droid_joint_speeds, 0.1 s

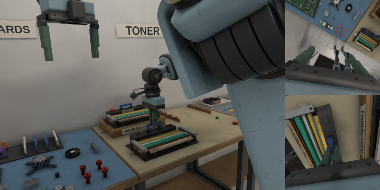R joints 111 22 -110 87 -89 71 -9, 516 -103 79, 0 0 -100, 96 -28 0, 11. L joints -3 139 36 107 133 -80 38, 426 284 387, 0 0 -100, 0 -100 0, 110. Torso joints 458. Base. Camera -39 533 384, 68 -70 -21, -73 -69 -5

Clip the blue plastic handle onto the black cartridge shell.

[-0.04, 0.00, -0.01, -0.02, -0.03, -0.03, -0.01, 1.00, 0.00, 0.00, 0.00, 0.00, 0.00, 0.00, 0.00, 0.00, 0.000, 0.000, 0.000, 0.00]
